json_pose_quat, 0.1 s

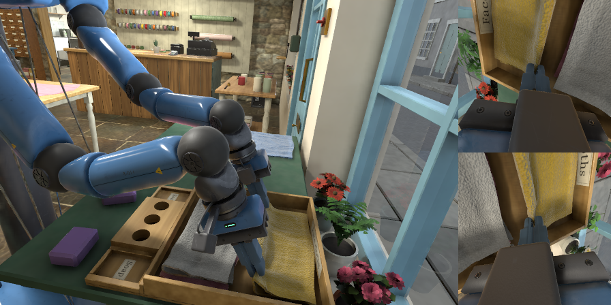R 715 -333 831, 43 -1 -90, 90 -2 43, 4. L 718 -136 829, 44 -1 -90, -90 1 -44, 5. Base. Camera 703 -676 1189, -12 91 -40, 99 16 6
{"right": {"position": [0.715, -0.333, 0.831], "rotation": [0.157, 0.696, 0.683, 0.155], "gripper": 0.004}, "left": {"position": [0.718, -0.136, 0.829], "rotation": [0.158, -0.683, 0.695, -0.160], "gripper": 0.005}, "base": [0.000, 0.000, 0.000]}

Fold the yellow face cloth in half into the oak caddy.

{"right": {"position": [0.705, -0.333, 0.824], "rotation": [0.142, 0.699, 0.686, 0.143]}, "left": {"position": [0.709, -0.135, 0.823], "rotation": [0.145, -0.686, 0.698, -0.145]}}
